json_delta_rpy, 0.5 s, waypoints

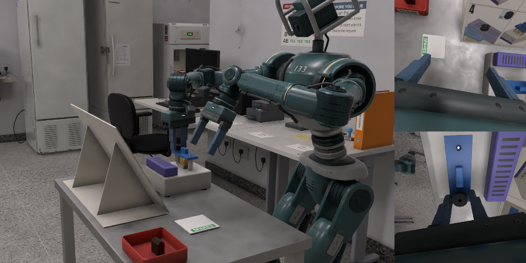R 512 -17 131, 0 0 -100, 89 46 0, 33. L 495 225 192, 47 7 -88, 15 -99 1, 110. Base. Camera 820 1393 503, -25 -94 -22, -97 25 1

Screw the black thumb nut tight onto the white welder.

{"right": {"position": {"x": 0.0, "y": -0.5, "z": 0.0}, "rotation": {"roll": 0.0, "pitch": -0.2, "yaw": 30.8}, "grip": 0.17}}
